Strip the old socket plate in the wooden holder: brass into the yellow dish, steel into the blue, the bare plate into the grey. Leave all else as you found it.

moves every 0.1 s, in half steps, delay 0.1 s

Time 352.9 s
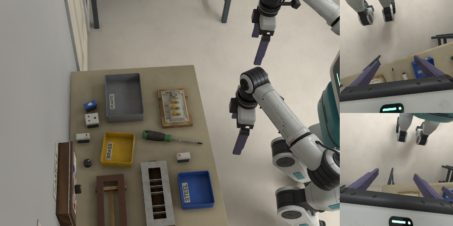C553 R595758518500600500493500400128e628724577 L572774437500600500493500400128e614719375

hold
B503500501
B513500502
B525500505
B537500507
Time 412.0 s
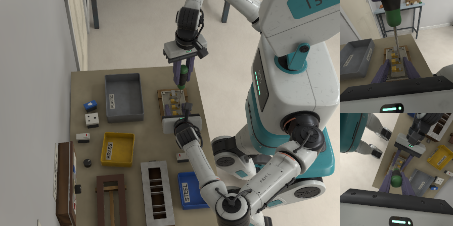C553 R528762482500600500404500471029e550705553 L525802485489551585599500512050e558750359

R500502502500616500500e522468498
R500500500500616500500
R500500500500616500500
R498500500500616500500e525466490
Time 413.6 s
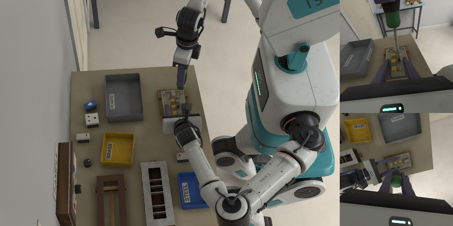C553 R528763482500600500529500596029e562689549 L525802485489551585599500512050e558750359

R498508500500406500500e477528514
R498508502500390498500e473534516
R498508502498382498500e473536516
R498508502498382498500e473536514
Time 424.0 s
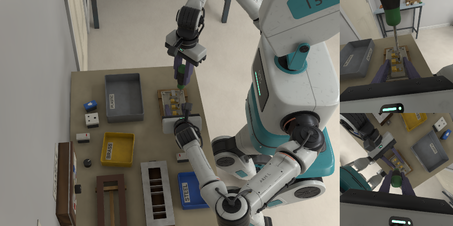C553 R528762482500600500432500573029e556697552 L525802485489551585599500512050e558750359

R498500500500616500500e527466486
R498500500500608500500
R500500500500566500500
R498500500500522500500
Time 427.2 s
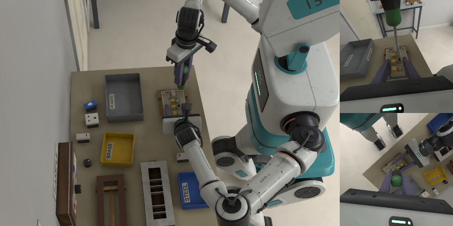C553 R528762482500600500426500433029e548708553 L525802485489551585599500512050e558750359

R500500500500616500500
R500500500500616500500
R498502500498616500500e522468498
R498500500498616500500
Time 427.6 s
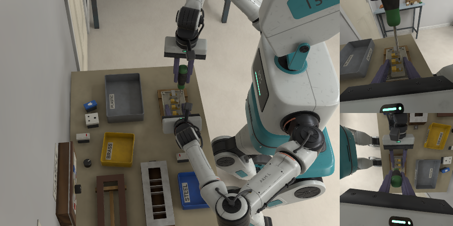C553 R528762482500600500401500516029e552702553 L525802485489551585599500512050e558750359

R500500500500616500500
R500500500500616500500
R500500500500616500500e529464486
R500500500500616500500
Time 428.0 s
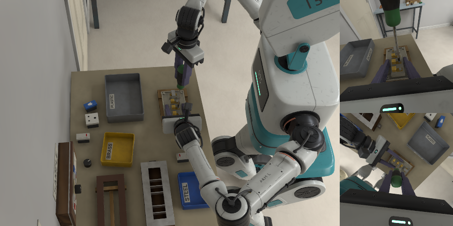C553 R528762482500600500451500587029e557695552 L525802485489551585599500512050e558750359

R498500500500608500500
R498500500500566500500
R498500500500522500500
hold
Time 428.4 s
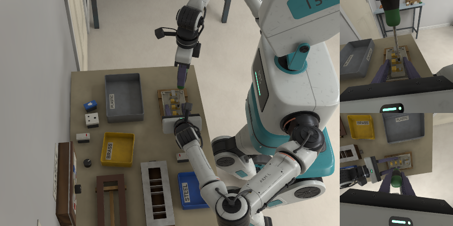C553 R528762482500600499522501598029e562689549 L525802485489551585599500512050e558750359

hold
R498506500500512500500
R498510500500516500500
R500508502502480500500
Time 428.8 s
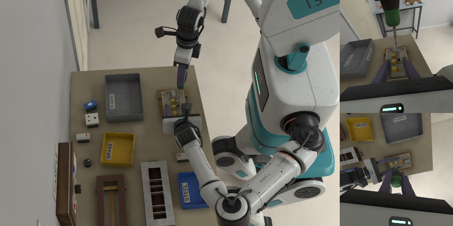C553 R528762482499600499527501596029e562689549 L525802485489551585599500512050e558750359

R500508502502436500500
R498508502500406498500e477526512
R498508504500390498500
R498508502500384500500
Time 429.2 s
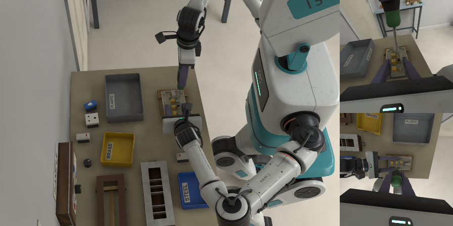C553 R528762482499600500488500599029e560692550 L525802485489551585599500512050e558750359

R498508502502382500500
R498508502502380498500e475534508
R498508504500380498500e477532508
R498508504500382500500e477532506
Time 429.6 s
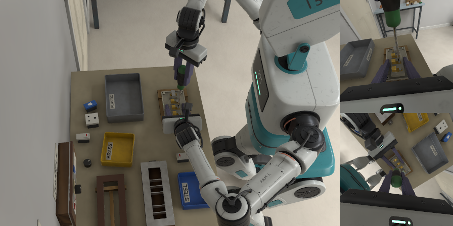C553 R528762482499600500415500553029e554699553 L525802485489551585599500512050e558750359

R498508502500382500500e478534504
R496508502502382498500e478534500
R496508500502382498500e480532498
R498508500500380500500e482530500
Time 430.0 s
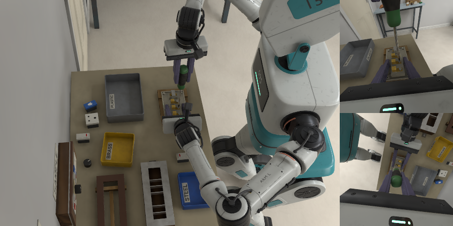C553 R528762482500600500406500467029e550706554 L525802485489551585599500512050e558750359

R498508502500384500500e484530501
R496508502500406498500e486526499
R496506500500434498500
R498502500500464500500
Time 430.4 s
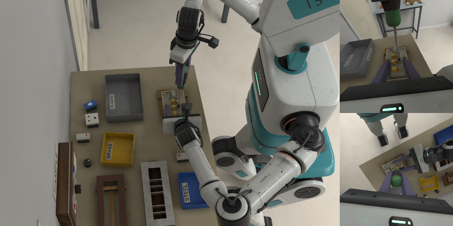C553 R528762482500600500460500408029e546711553 L525802485489551585599500512050e558750359

R500498500500494500500
R500496500500546500500
R498498502500594500500
R498500502500612500500e516472501
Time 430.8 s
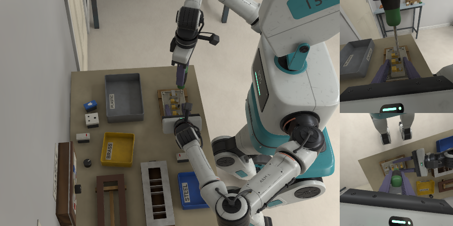C553 R528762482500600500460500408029e546711553 L525802485489551585599500512050e558750359

R498500502500616500500
R500500500498616500500
R500500500498616500500e520470500
R500500500500616500500
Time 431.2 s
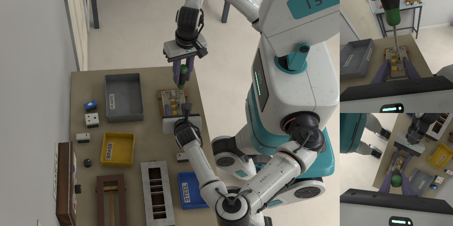C553 R528762482500600500404500472029e550706553 L525802485489551585599500512050e558750359

R500500500500616500500
R500500500500616500500e523468494
R500500500500616500500
R498500498500616500500
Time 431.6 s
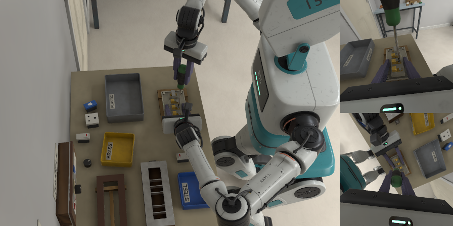C553 R528762482500600500419500558029e555698553 L525802485489551585599500512050e558750359

R498500498500616500500e527466488
R498500500500616500500
R500500500500608500500
R498500500500566500500
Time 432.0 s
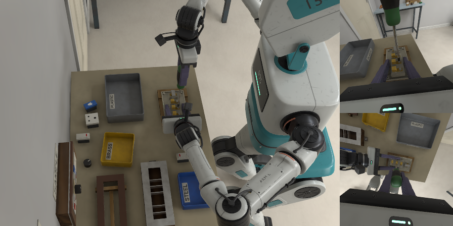C553 R528762482500600500495500600029e560691550 L525802485489551585599500512050e558750359

R498500500500522500500
R498500500500504500500
hold
R498502500500502500500
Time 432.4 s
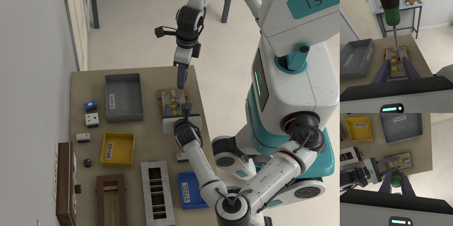C553 R528762482500600500524500597029e562689549 L525802485489551585599500512050e558750359

R500506500500510500500
R500510500500512500500
R498508500500482500500
R498504502500446500500e488512505
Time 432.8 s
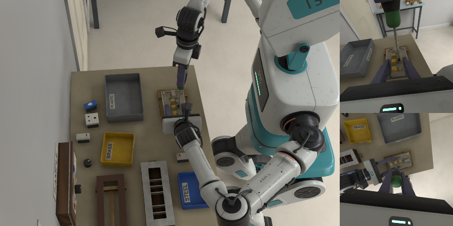C553 R528763482500600500530500595029e562689549 L525802485489551585599500512050e558750359

R498504502500420500500
R498504502500406500500
R498504502500400500500
R498504502500400500500e479528510
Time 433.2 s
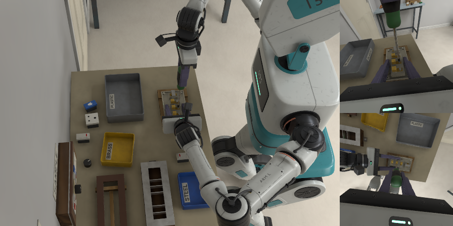C553 R528763482500600500476500597029e559693551 L525802485489551585599500512050e558750359

R498504502500400500500
R498504500500400498500
R498504500500400498500e480526504
R498504500500400500500
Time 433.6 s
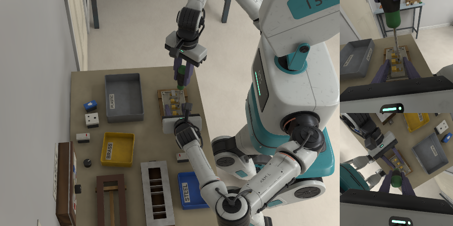C553 R528763482499600500415499553029e554699553 L525802485489551585599500512050e558750359

R498504502500400500500
R498504502500404498500
R498504500500422498500
R498504500500444498500e494512501
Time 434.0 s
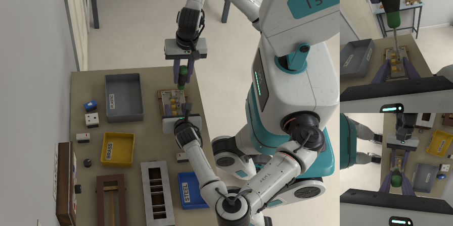C553 R528763482499600500402499481029e550705553 L525802485489551585599500512050e558750359

R498504500500470498500
hold
hold
R500498502
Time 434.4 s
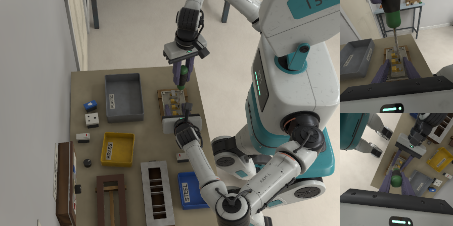C553 R528763482500600500410500456029e549706553 L525802485489551585599500512050e558750359

R500494500500502500500
R501494494500514500500
R499496486500530500500
R500500478500536500500
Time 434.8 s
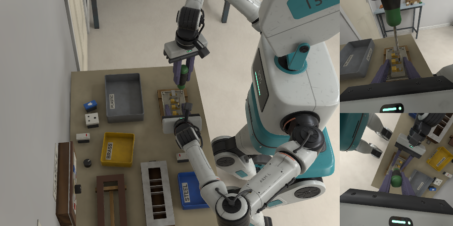C553 R528762482500600500408500460029e549706553 L525802485489551585599500512050e558750359

R502504472500534500500
R502504476498534500500
R502504482498536500500
R499504492500536500500
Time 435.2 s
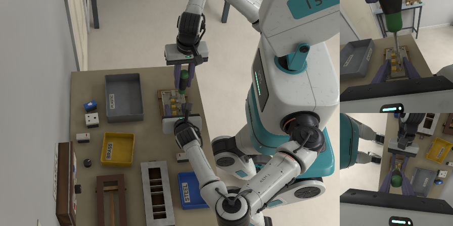C553 R529762476500600500401500486029e549704548 L525802485489551585599500512050e558750359

R498502498500532500500
R500500500500520500500
hold
hold
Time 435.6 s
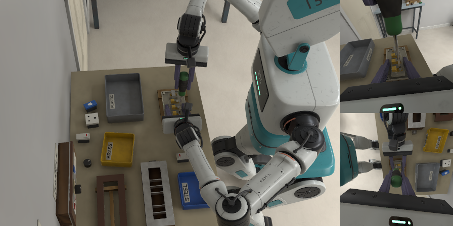C553 R529762475500600500400500509029e550702547 L525802485489551585599500512050e558750359

hold
R498506500
R498510500
hold
hold
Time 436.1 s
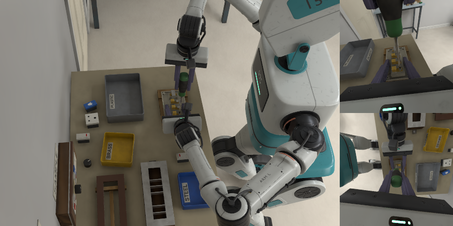C553 R529763475500600500400500509029e550703547 L525802485489551585599500512050e558750359

R498504500500466500500e498506502
R498504500500428500500
R498504500500404498500
R496504502500388498500e482528502
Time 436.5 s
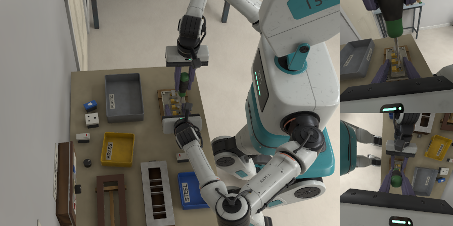C553 R529763475499600500401499483029e549704547 L525802485489551585599500512050e558750359

R498504500500382498500
R498504500500386500500
R498504500500406500500
R498502500500434498500
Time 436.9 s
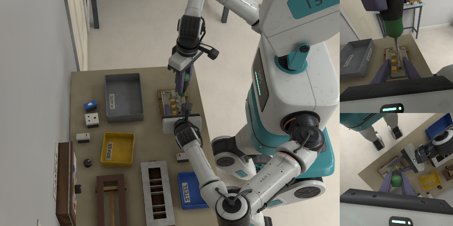C553 R529763475499600500448500414029e545710547 L525802485489551585599500512050e558750359

R498498500500464498500
R500494500500496500500e504492498
R500494502500548500500e512478501
R500496502500594500500
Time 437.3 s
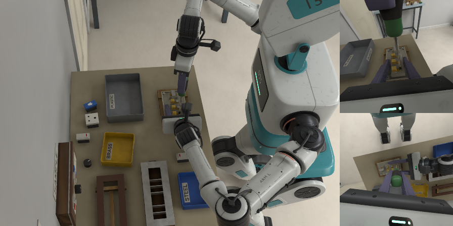C553 R529763475500600500476500403029e544712547 L525802485489551585599500512050e558750359

R500498500500614500500
R498500500500616500500
R498500500498616500500e518470502
R500500500498616500500
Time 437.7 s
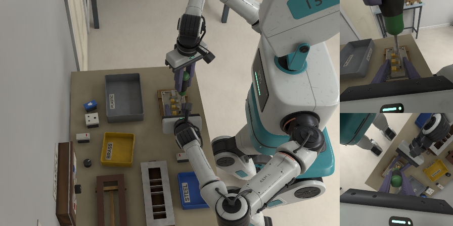C553 R529762475500600500413500450029e547706547 L525802485489551585599500512050e558750359

R500500500500616500500
R500502500500616500500e522468496
R500500500500616500500
R500500500500616500500
